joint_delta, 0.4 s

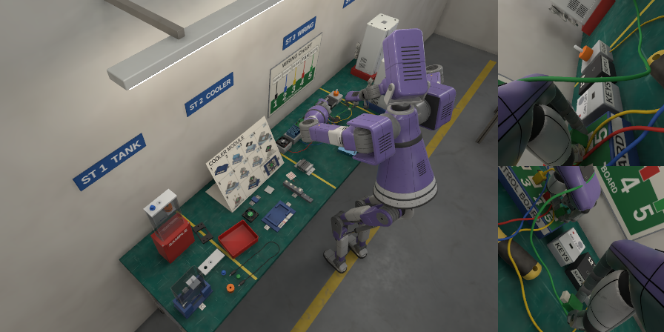R joints 94 64 -102 120 24 -57 49, 481 -247 105, 16 -33 -93, 91 42 0, 4, tips 15 33 124, 16 59 126, 7 45 63, -10 43 57. L joints 82 13 -92 72 19 -29 30, 592 -98 52, 44 -1 -90, -49 84 -25, 0, tips 5 -38 121, 16 -59 126, 6 -45 63, -10 -43 56. Torso joints 464. Base. Camera -485 1110 1454, 53 -34 -78, -55 -83 -1

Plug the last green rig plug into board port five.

R502499501499503500498496t501508498i501492498m500500500r500500500 L517496475483543518478500t511498500i501507496m500502506r500501504 B500500500
